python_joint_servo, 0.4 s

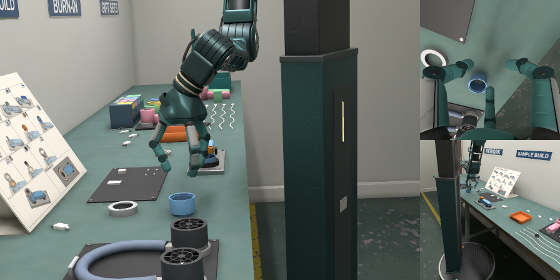R joints -110 19 79 -40 -94 -98, 8 409 79, 0 -1 -100, -92 -40 0, 63, tips 0 -40 152, 34 20 152, -34 20 152. Torso joints 765. Base. Camera -669 1327 379, 54 -81 -21, -84 -55 -5
arm.servo_j([-1.917, 0.326, 1.386, -0.699, -1.642, -1.713])
arm.gripper.move(0.063)
arm.move_thumb(0.000, -0.040, 0.152)
arm.move_index(0.034, 0.020, 0.152)
arm.move_middle(-0.034, 0.020, 0.152)
torso.move(0.765)
base.move(0.000, 0.000, 0.000)

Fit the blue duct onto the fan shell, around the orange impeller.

arm.servo_j([-1.928, 0.545, 0.964, -0.697, -1.412, -1.656])
arm.move_thumb(0.000, -0.039, 0.152)
arm.move_middle(-0.034, 0.019, 0.152)
